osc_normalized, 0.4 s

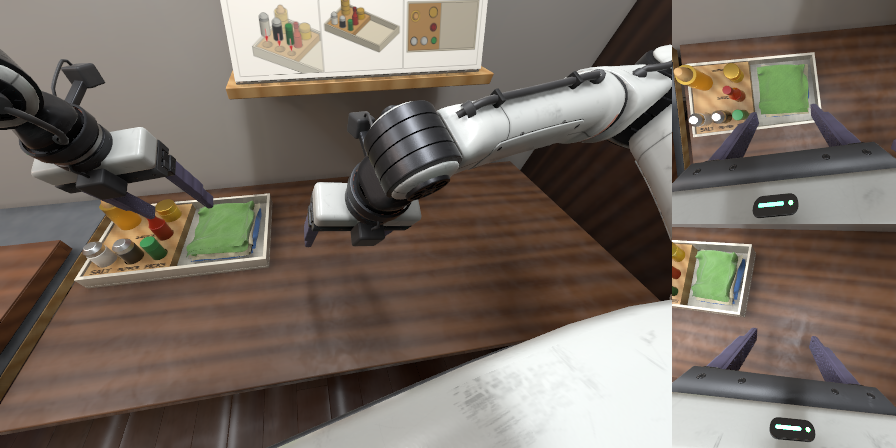R 397 -117 959, 41 8 -91, -17 -97 -17, 98. L 540 146 993, 34 -15 -93, -17 -98 10, 98. Base. Head -19 49. Camera 144 -25 1304, 62 -21 -75, -32 -95 0

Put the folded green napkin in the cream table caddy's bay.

[-0.090, -0.422, 0.056, -0.021, 0.175, 0.027, -0.82, -0.249, 0.196, 0.047, 0.012, 0.069, -0.013, -0.81, 0.000, 0.000, 0.000, 0.000, 0.000]
